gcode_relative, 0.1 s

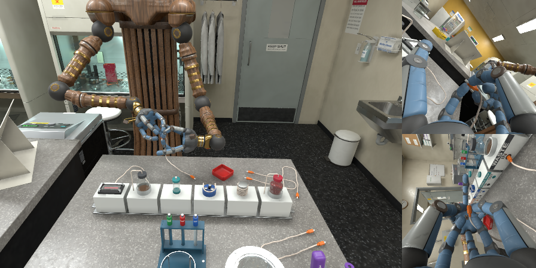R 592 163 241, 73 63 -28, -59 38 -71, 30, tips 0 -25 179, 25 0 179, 0 25 179, -25 0 179. L 623 181 231, 11 -99 11, 8 12 99, 6, tips 0 13 162, 116 0 177, 0 -13 163, -115 0 177. Base. Camera 1658 392 812, -88 -1 -47, -2 100 2

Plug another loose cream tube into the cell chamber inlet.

T1 G91 G1 X1.0 Y2.6 Z-1.4 A0.0 B0.0 C0.0 S30.1
T2 G91 G1 X0.0 Y0.0 Z0.0 A0.0 B0.0 C0.0 S0.0
